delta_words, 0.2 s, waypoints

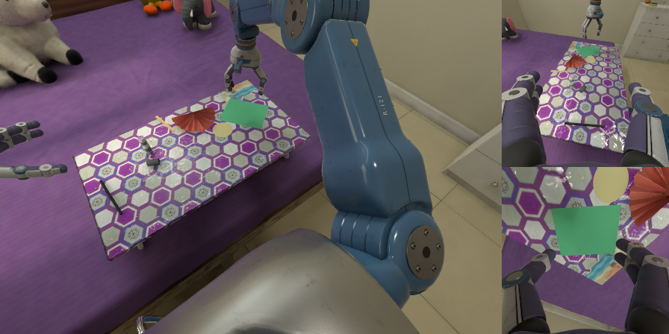R -13 486 636, -1 100 0, -96 -1 26, 90, tips 0 -54 145, 12 53 147, -12 53 147. L -426 365 279, 66 38 65, 71 -1 -71, 126, tips 0 75 145, 12 -74 147, -12 -74 147. Camera 784, 1 84 54, 100 -1 0

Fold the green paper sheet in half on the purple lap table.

R down 17 tipaway 0 open 1t500500500i500500500m500500500 L down 1 away 1 tipaway 0
